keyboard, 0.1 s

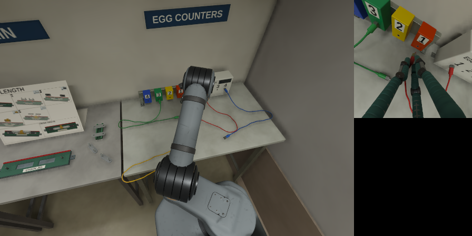R 44 731 734, -20 73 65, 16 -63 76, 17. Base. Camera 807, 0 78 63, 100 0 0

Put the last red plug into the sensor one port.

> x17
